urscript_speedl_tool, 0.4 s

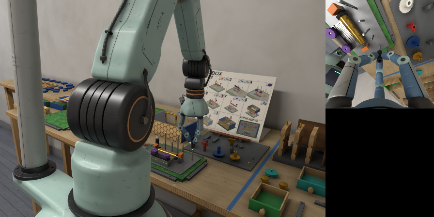R 111 365 809, 1 100 -2, 99 -1 -12, 9, tips 0 -13 146, 10 7 146, -12 6 147. Base. Camera 466, 0 30 95, 100 -1 0

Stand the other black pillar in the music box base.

speedl(in_tool([-0.001, 0.001, 0.005, 0.00, 0.00, 0.00]), a=5)
rq_move(255)
set_thumb([0.000, 0.000, 0.000])
set_index([0.000, 0.000, 0.000])
set_middle([0.003, 0.001, 0.000])
set_base([0.000, 0.000, 0.000])
